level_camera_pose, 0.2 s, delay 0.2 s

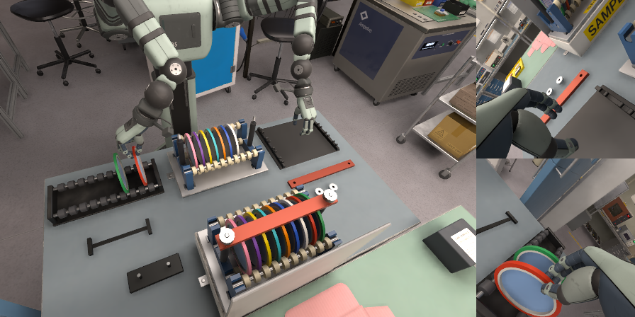R -253 582 472, -2 100 -1, -92 -2 -39, 3, tips 13 33 105, 20 48 106, 5 48 105, -8 34 52. L 277 617 661, 0 100 0, -42 0 91, 41, tips 12 -13 104, 20 -66 105, 5 -66 105, -8 -34 55. Base. Camera 734, 7 77 63, 100 -9 0
R437646368498600499408498461003t500500500i500500500m500500500r500500500 L569654415500600500458500591041t500500500i500500500m500500500r500500500 B500500500

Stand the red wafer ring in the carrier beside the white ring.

R437628368498600498414498449000t501507498i500497500m500497499r500501498 L569654415500600500458500591042m500501500
